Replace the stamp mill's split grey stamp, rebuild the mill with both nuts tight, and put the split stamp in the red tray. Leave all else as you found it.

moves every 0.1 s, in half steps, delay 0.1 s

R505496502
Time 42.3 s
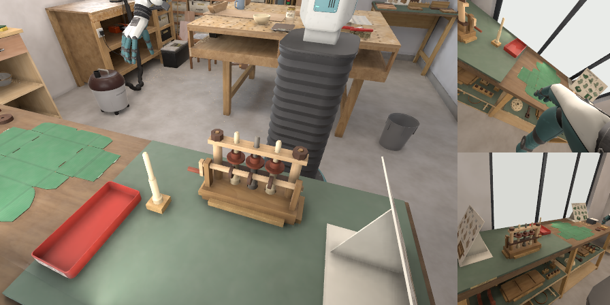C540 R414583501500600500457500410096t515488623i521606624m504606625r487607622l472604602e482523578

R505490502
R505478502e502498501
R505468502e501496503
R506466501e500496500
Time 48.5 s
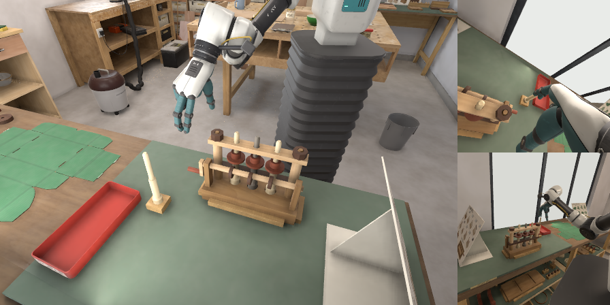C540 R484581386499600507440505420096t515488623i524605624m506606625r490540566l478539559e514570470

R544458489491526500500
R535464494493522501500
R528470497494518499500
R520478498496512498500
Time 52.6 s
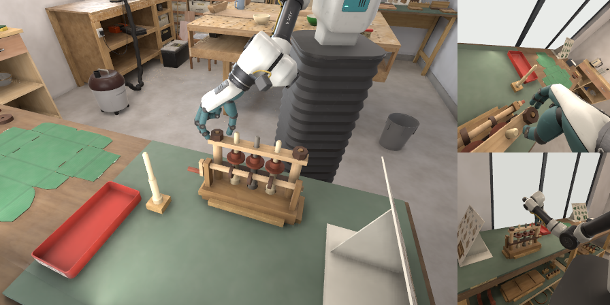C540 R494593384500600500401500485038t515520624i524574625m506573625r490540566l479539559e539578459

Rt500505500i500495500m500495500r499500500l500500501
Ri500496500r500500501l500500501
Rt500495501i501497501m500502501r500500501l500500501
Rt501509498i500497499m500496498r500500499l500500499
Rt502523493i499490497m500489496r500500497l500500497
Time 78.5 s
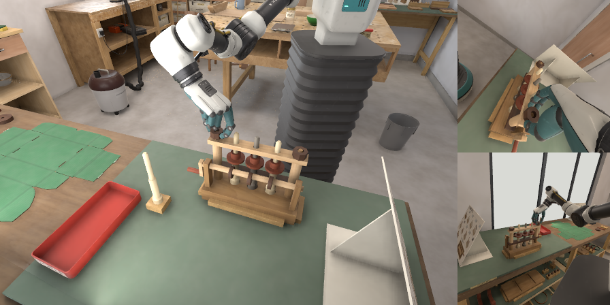C540 R493591384500600499593500463026t517527624i525567626m507569625r490542556l478542551e512553456

Rt500497500i500502500m500502500l500500501
R504498502502502501500t499496500i499504500m500504500
R504498502502522501500t497494500i499508499m500507500r500499502l500500501
R503496503502552501500t497494500i499508499m500504500r500498504
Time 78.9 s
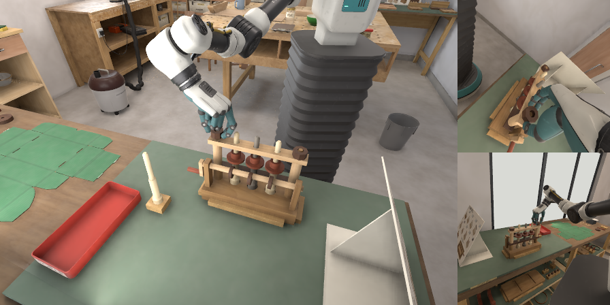C540 R493592383499600500593500463036t517522624i524571626m507573625r490542557l478542552e512553455

R504496506500576500500i499505500r500499503l501497504
R506494507499590497500t499498500i499501500r500497504l501499503
R507496505499596497500r500499505l501498505
R505496502499598497500t500501500i500499500
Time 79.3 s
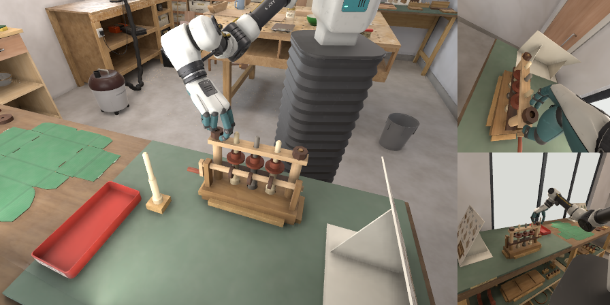C540 R493591384499600500558501418043t515517624i523576625m507575625r490539562l478540556e504561474

R506496501498598499500r500501503
R504496500500600500500l500500502
R504498500500606500500r500500502
R503498499500610500500
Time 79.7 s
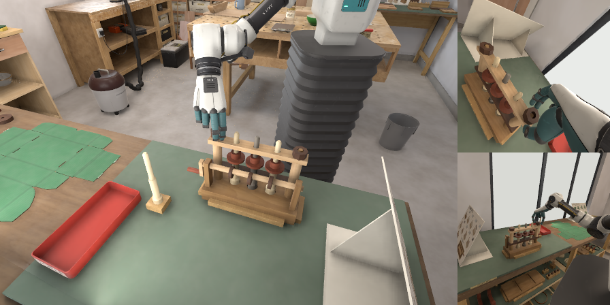C540 R493591384500600500493500400042t515518624i524576625m507575625r490540565l478539559e506569483

R503498499500614500500
R503496497500614500500
R503498499502620501500
R504500500502626501500
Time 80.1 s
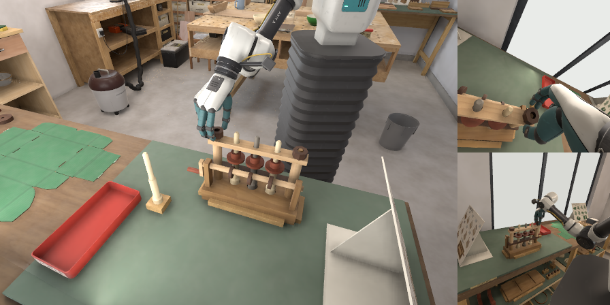C540 R493591383501600499417500444042t515518624i524576625m507575625r490540566l478539559e526579471

R504500500504626502500
R504498500504624500500t500503500i500497500m500497500
R504496500503614499500t500505500i500495500m500496500
R504496502502598501500i500495500m500496500
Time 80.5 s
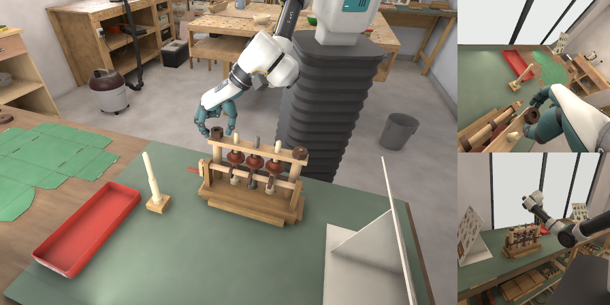C540 R493592383500600499402501521036t515522624i524572625m507573625r490540566l478539559e541573452

R503496503504566502500t500504500i500495500m499500500
R503494503502530501500t500504500i500495500m500501500
Rm500501500
R503496503t500501500i500499500m500499500
